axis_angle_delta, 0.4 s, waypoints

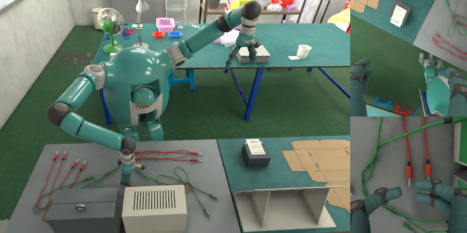R 460 -231 69, -5 -8 -100, 83 -55 0, 20, tips 0 -19 130, 12 18 131, -12 18 131. L 397 382 522, 0 0 -100, 0 -100 0, 126, tips 0 75 145, 12 -74 147, -12 -74 147. Base. Camera 1158 -351 1052, -67 35 -65, 45 89 2

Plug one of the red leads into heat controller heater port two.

right position: 0.8 1.5 -6.8; rotation: 0.23 -0.10 -0.97 1.9; gripper: 2.0; thumb: 0.0 0.0 0.0; index: 0.0 0.1 0.0; middle: 0.0 0.0 0.0
left position: 0.0 0.0 0.0
base: 0.0 0.0 0.0
